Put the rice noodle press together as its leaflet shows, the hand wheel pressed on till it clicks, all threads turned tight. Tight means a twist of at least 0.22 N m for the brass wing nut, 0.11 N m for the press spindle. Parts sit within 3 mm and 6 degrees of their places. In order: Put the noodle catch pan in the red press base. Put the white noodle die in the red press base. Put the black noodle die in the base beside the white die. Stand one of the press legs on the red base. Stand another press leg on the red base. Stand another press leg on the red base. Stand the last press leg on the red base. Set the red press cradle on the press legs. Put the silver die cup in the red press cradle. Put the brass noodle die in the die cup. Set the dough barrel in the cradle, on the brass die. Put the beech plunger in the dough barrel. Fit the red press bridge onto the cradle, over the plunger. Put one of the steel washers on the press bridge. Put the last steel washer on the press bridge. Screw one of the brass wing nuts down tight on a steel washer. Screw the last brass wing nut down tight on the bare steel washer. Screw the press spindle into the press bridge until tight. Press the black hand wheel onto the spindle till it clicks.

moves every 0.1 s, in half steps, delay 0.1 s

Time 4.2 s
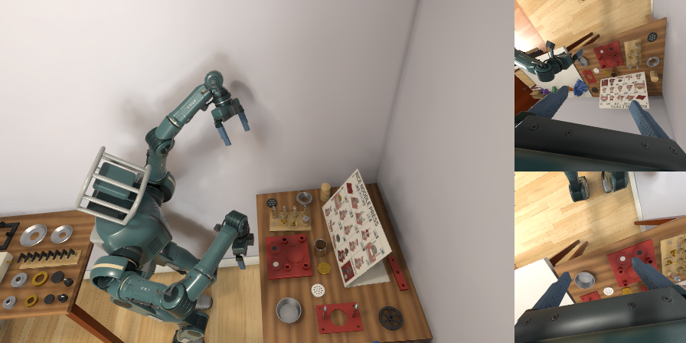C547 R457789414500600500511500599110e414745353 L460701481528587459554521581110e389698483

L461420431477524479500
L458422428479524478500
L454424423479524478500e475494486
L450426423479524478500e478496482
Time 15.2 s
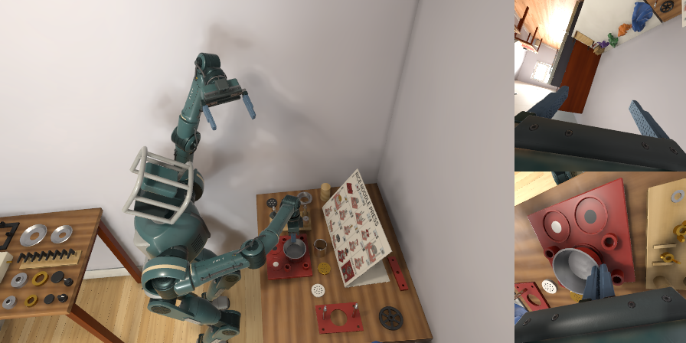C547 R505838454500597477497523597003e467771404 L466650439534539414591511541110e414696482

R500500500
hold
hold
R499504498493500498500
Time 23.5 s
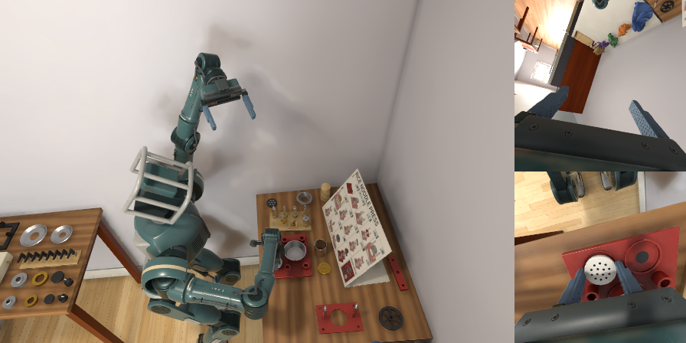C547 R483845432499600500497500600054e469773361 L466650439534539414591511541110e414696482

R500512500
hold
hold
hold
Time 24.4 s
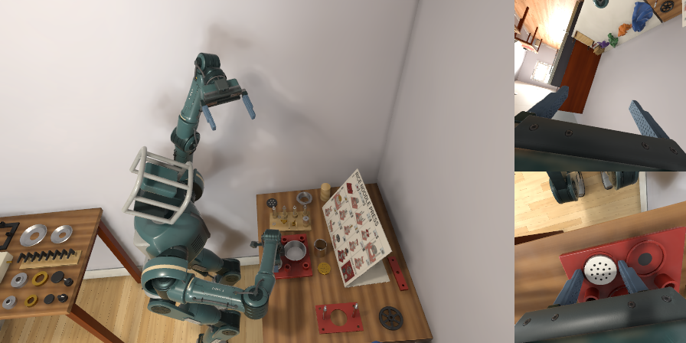C547 R483847432500600500497500600064e469774361 L466650439534539414591511541110e414696482

R500480500
R500454500500506500508
R500428500500516500500e500456494
R500416500500522500500
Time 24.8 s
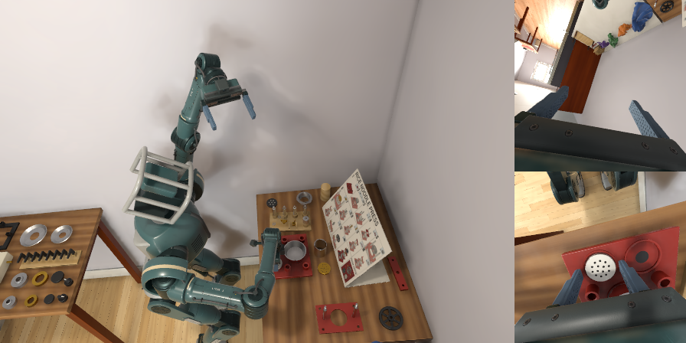C547 R483843432500600500498500600070e469772360 L466650439534539414591511541110e414696482

R500418500500522500500
R497436499500518500500
R498458501500514500500
R500478500
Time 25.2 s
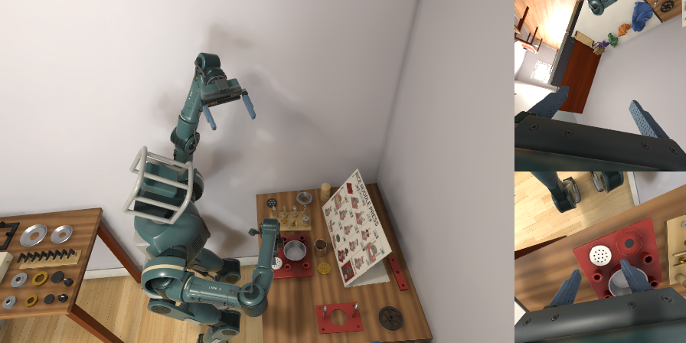C547 R483827432500600500513500599072e468763359 L466650439534539414591511541110e414696482

hold
hold
R500500500
hold
B500500503
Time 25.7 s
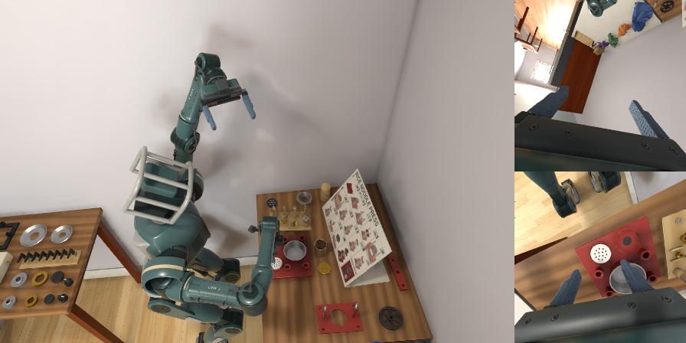C547 R483824432500600500517500599072e468762359 L466650439534539414591511541110e414696482

B500500513
B501500528
B502500543
B502500555
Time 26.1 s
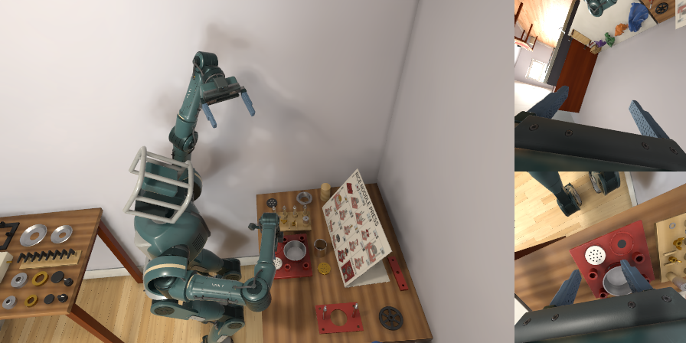C547 R484824438500600500511500599072e471761362 L466650444539539416588511546110e412696483

B502499564
B503499570
B503499574
B503500575
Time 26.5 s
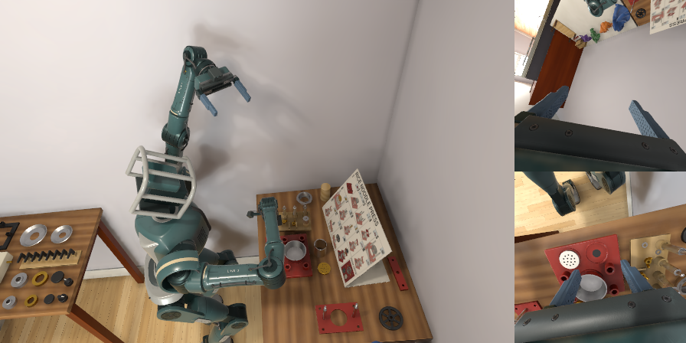C547 R482824458500600500492500600072e484761380 L464650460554539425578511562110e404696488

B503500572
B503500566
B502499557
B502500546
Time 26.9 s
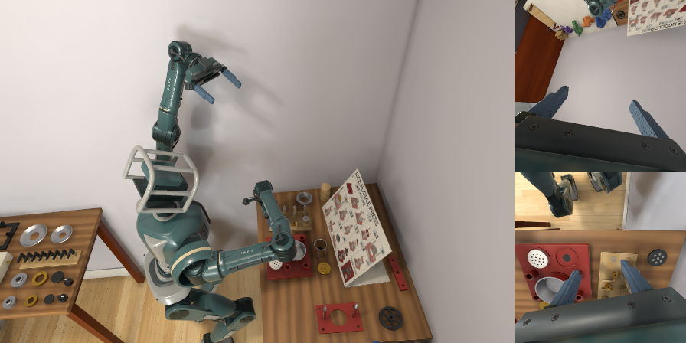C547 R477824478500600500472500596072e495761403 L459650477568539438563511577110e394696492

B501500532
B501500517
hold
hold
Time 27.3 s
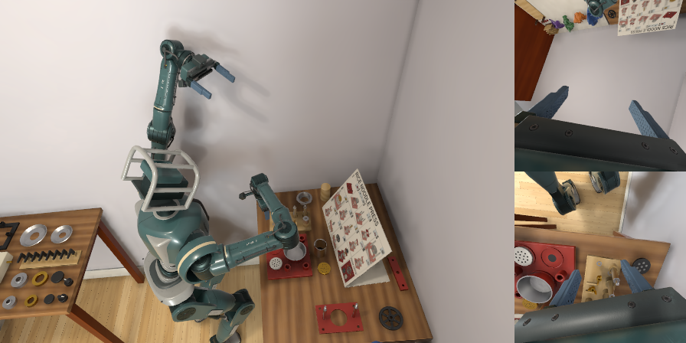C547 R474824486500600500464500593072e498761415 L456650483573539444557511582110e389696493

hold
hold
R502500516500504500500
R507502536500508500500
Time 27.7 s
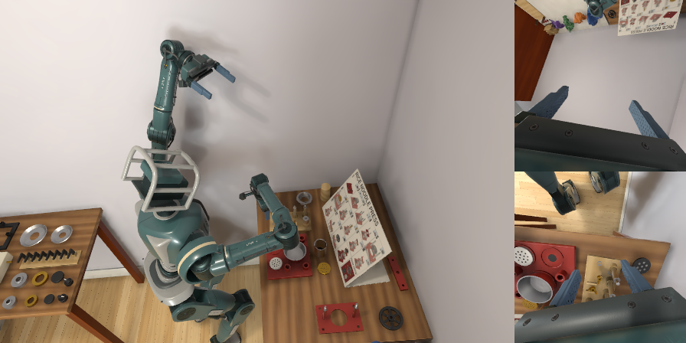C547 R474824486500600500464500593072e498761415 L456650483573539444557511581110e389696493

R511504564500514500500
R518506587500518500500
R518506600500520500500
R518506600502522499500
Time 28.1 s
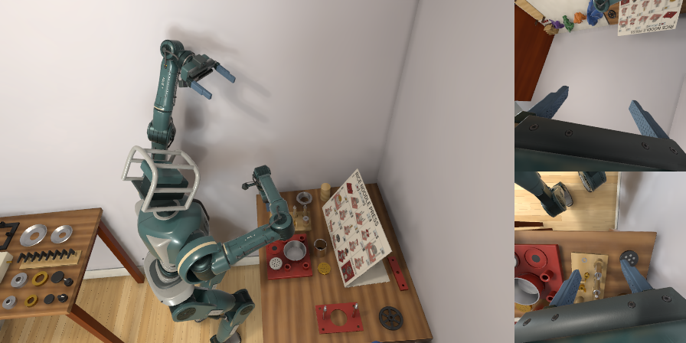C547 R477825501500600499475501597072e495763426 L456650483573539444557511582110e389696493

R519512596502522499500
R517524585502522499500
R510546556502520499500
R505562524501518497500
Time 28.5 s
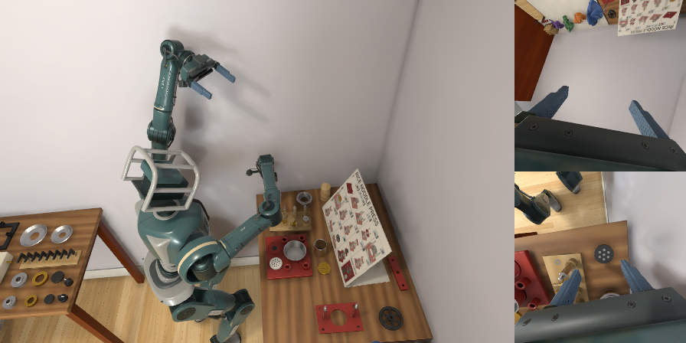C547 R481829520499600500490500600072e484766444 L456650483573539444557511582110e389696493

R502556506
R501536502502504499500
R500516500
R502506499
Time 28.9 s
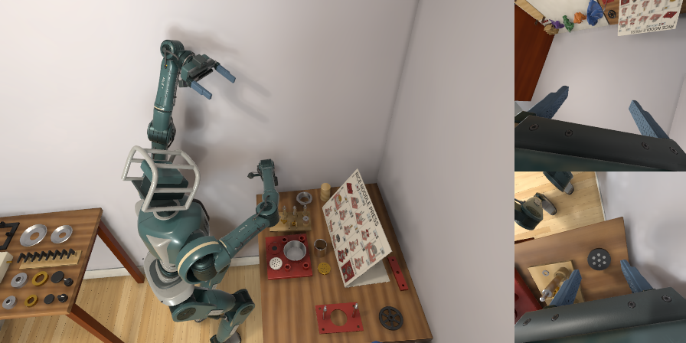C547 R481839521500600500497500600072e481772447 L456650483573539444557511582110e389696493

hold
hold
R500514500
R501532497
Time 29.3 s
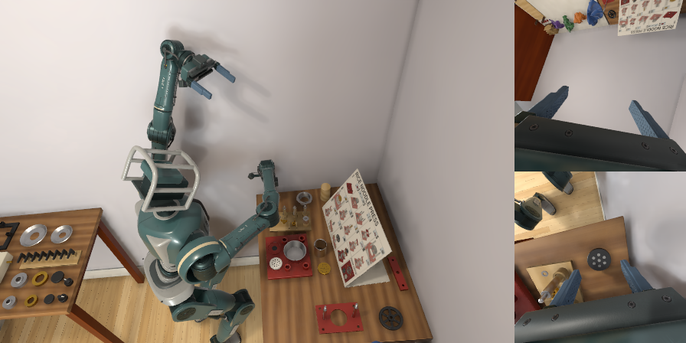C547 R481839521500600500497500600072e481773447 L456650483573539444557511582110e389696493

R503550497
R503556497
R501546497
R500530500
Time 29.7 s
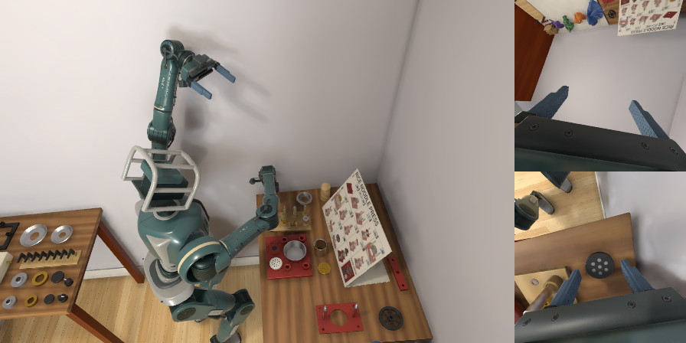C547 R481849520500600500497500600072e481777447 L456650483573539444557511582110e389696493

R500516500
R500508500
R500504500
hold
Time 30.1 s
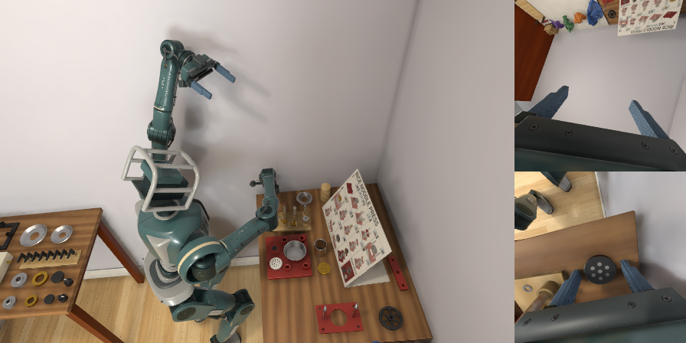C547 R482852520500600500497500600072e480780447 L456650483573539444557511582110e389696493

R500500500
R500498500500500500460
R500498500500500500460
R500500500500500500460
R500500500500500500460
